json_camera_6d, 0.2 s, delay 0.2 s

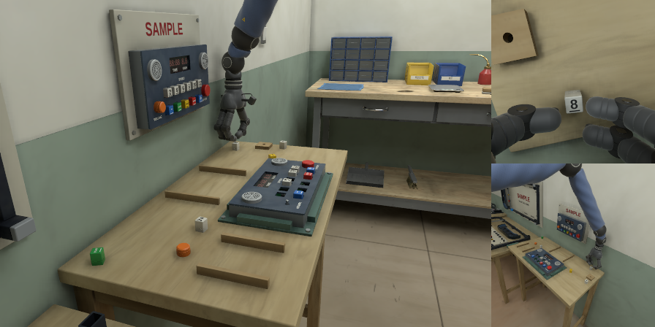R -40 -87 1313, 0 95 30, -57 25 -78, 22, tips 0 -23 159, 15 22 160, -15 21 160. Base. Camera 404, -2 -94 -34
{"arm": {"position": [-0.040, -0.087, 1.313], "rotation": [0.822, 0.168, -0.544, -0.570, 0.250, -0.783], "gripper": 0.022, "thumb": [0.000, -0.023, 0.159], "index": [0.015, 0.022, 0.160], "middle": [-0.015, 0.021, 0.160]}, "base": [0.000, 0.000, 0.000]}

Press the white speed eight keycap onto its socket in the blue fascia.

{"arm": {"position": [-0.041, -0.083, 1.314], "rotation": [0.821, 0.168, -0.545, -0.570, 0.249, -0.783], "gripper": 0.022, "thumb": [0.000, -0.024, 0.160], "index": [0.015, 0.021, 0.160], "middle": [-0.015, 0.021, 0.160]}, "base": [0.000, 0.000, 0.000]}
